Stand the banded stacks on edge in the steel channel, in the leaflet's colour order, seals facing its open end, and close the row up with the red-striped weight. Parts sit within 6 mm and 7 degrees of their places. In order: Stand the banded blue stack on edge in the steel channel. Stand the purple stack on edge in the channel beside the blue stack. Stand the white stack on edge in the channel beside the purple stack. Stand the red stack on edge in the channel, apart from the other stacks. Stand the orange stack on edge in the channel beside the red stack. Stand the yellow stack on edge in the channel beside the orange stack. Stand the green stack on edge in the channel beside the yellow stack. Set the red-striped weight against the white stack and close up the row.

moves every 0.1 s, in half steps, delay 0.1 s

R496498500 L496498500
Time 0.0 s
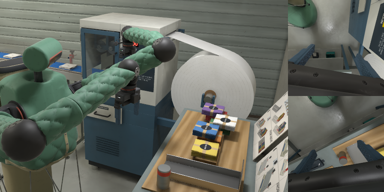C523 R484647533500600500561500579110e412613432 L478644713500600500561500580110e521584598

B500500504
B502500513
B504500525
B505500538
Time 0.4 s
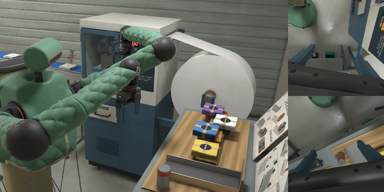C523 R486647537500600500558500582110e419613434 L474644717500600500558500582110e522584603

B506500551
B508500561
R496496500 B509500567
B510500573
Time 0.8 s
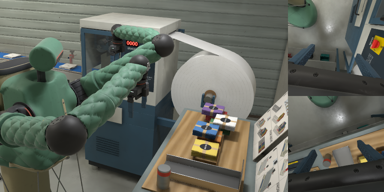C523 R496647554500600500546500589110e440613441 L458644730500600500546501589110e521584621

B510500579
B510500578
B510500580
B510500574
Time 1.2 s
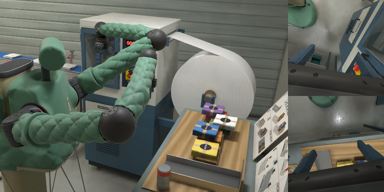C523 R506647586500600500522500598110e483613464 L425644747500600500522500598110e513584660

L497496497 B509500569
B508500559
B507500551
B505500538
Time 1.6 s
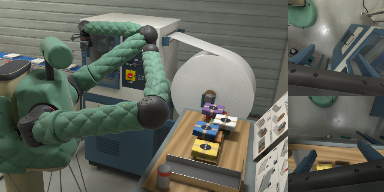C523 R508647609500600500504500600110e508613485 L400644753500600500504500600110e502584683

B503500526
B501500513
hold
hold
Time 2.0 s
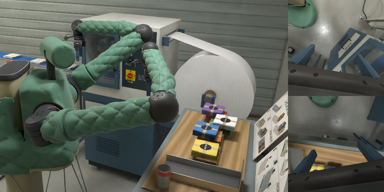C523 R508647616500600500499500600110e514613492 L393644754500600500499500600110e498584690

hold
hold
hold
hold
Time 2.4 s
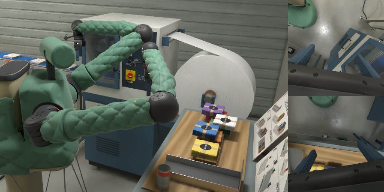C523 R508647616500600500499500600110e514613492 L393644754500600500499500600110e498584690

hold
hold
E495500
E475501
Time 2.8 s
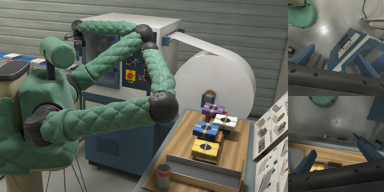C523 R508647616500600500499500600110e514613492 L393644754500600500499500600110e498584690

E443502
E408503
E383503
E372503
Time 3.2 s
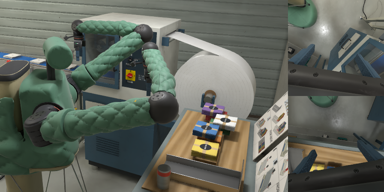C523 R508647616500600500499500600110e514613492 L393644754500600500499500600110e498584690

E379503
E404503
E440502
hold
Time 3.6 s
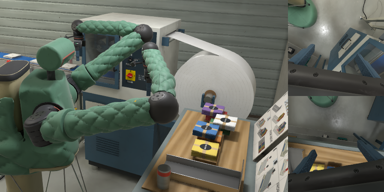C523 R508647616500600500499500600110e514613492 L393644754500600500499500600110e498584690

hold
hold
hold
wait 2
R512500498500502498460
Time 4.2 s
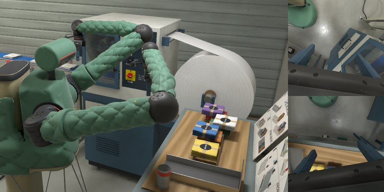C523 R508647616500600500499500600110e514613492 L393644754500600500499500600110e498584690

R528504498499504496460
R557508498499506494460
R583512497498508492464
R607518496498510490500e507516505
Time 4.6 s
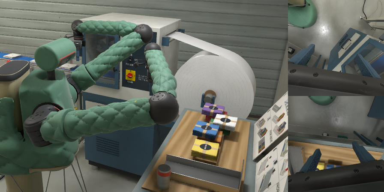C523 R515648616502600499502501600074e514614492 L393644754500600500499500600110e498584690

R620520495498512488500e508516509
R626520496499514488500e509516514
R624520496499514488500
R626522496497512486500
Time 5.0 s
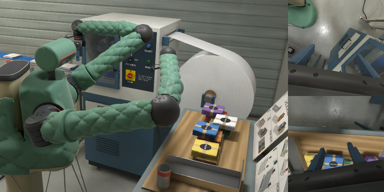C523 R542653615509600497512502599060e516617494 L393644754500600500499500600110e498584690

R628522496497512486500
R626524498499512486500
R624524496499512486500e514516538
R624524496499512486500
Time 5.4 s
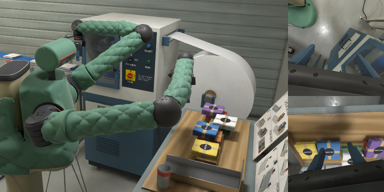C523 R569659614517598494521503598060e518620499 L393644754500600500499500600110e498584690

R624522496499512486500
R624526496499512488500
R624528496499512488500
R622528497499510488500
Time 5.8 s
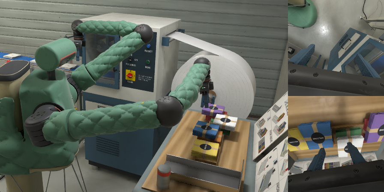C523 R592664612523597491528502596060e520623506 L393644754500600500499500600110e498584690

R616526498499508488500
R602524497499508488500
R579518498500508490500
R555510499
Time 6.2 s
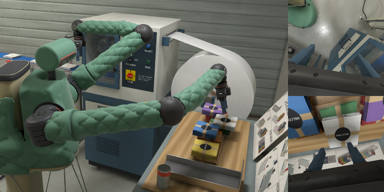C523 R618671611529595488536501593060e524628519 L393644754500600500499500600110e498584690

R532504497501502496500
R512500498
R502498498
R498496498500500498500
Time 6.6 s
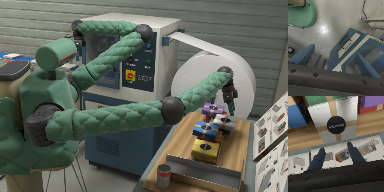C523 R625673611531594487537500593060e524629521 L393644754500600500499500600110e498584690

hold
R500498498
R507506496
R519516492
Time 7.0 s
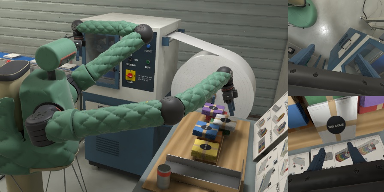C523 R625673611532594487537500593060e524629522 L393644754500600500499500600110e498584690

R536534486
R547552482
R549568481
R539572484
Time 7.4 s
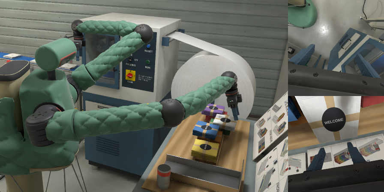C523 R632680609531594487537500593060e525634525 L393644754500600500499500600110e498584690

R526574486
R509564492
R482538504
R459512511
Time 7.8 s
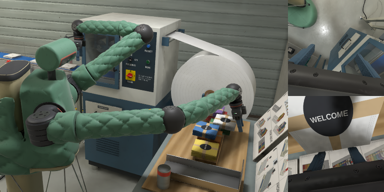C523 R638696606531594487537500593060e527642527 L393644754500600500499500600110e498584690

R448496517
R446496517
R446498517
R450498515
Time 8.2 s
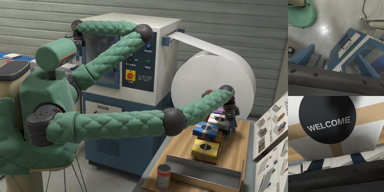C523 R629697610532594487537500593060e527642522 L393644754500600500499500600110e498584690

R456498515
R470496511
R480482504
R486470503
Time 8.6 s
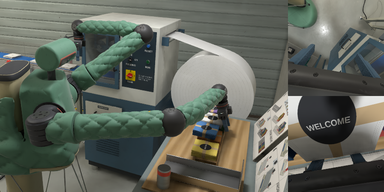C523 R621697613532594487537500593060e526641519 L393644754500600500499500600110e498584690

R484460503
R477462505
R473476506
R473490506
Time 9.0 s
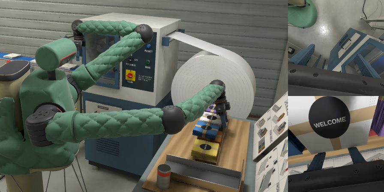C523 R618691615532594487537500593060e526637518 L393644754500600500499500600110e498584690

R480486504
R486468503
R482440504
R469420509500500500515
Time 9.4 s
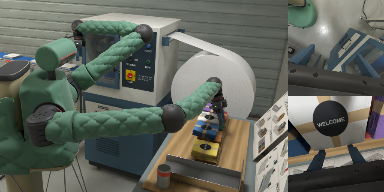C523 R614688616532594487537500593060e525635518 L393644754500600500499500600110e498584690

R446412517
R428416525
R423430524
R435446520
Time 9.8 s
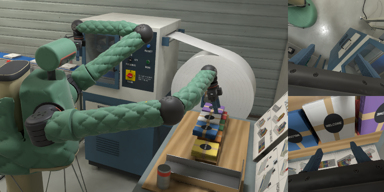C523 R604671620532594487537500593075e523626517 L393644754500600500499500600110e498584690

R454464514
R471476510
R486488503
hold
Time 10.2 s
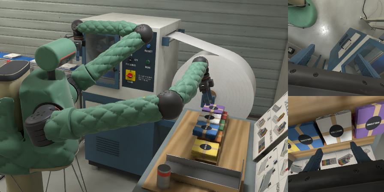C523 R594663624532594487537500593075e522621517 L393644754500600500499500600110e498584690

hold
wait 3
R495494497
hold
hold
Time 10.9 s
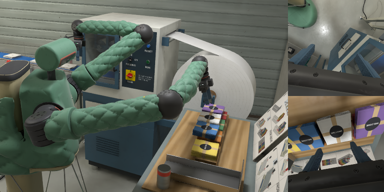C523 R593663624532594487537500593075e522620517 L393644754500600500499500600110e498584690

hold
hold
R496498501e501500512
R495500505502498502500e501500512
R490500510507494503500e502504508
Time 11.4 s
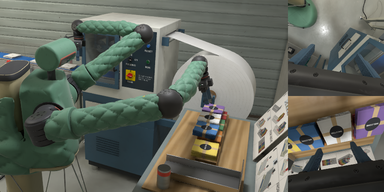C523 R593663625532594487537500593075e521620517 L393644754500600500499500600110e498584690

R487504515509490504500e503510505
R486506519511488506500e503510505
R481508525512488508500e504510507
R478508529514486507500e503508505
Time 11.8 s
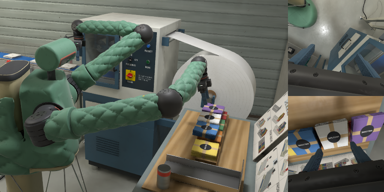C523 R591664629529596496530495595075e521619516 L393644754500600500499500600110e498584690

R473510536518482508500e503508504
R469510539522480508500e502506500
R464508544524480509500e500502500
R461504547527480511500e502506502
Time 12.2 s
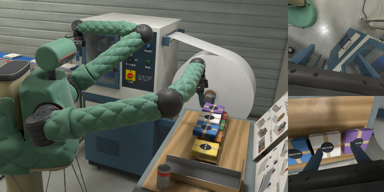C523 R586667637523596512518483597075e521618515 L393644754500600500499500600110e498584690

R457502550529478510500e502506500
R456500552533478509500e501506496
R452494553535480511500e501504496
R452486553537482511500e501504496
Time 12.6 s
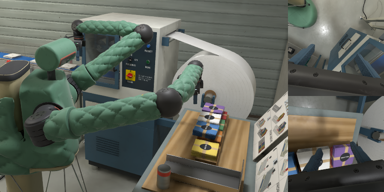C523 R577668648513593535506464593075e520617513 L393644754500600500499500600110e498584690

R450480555541484510500e501504496
R452476555543486509500e501506494
R455470550542490507500e500506492
R461464547544494507500e503508493
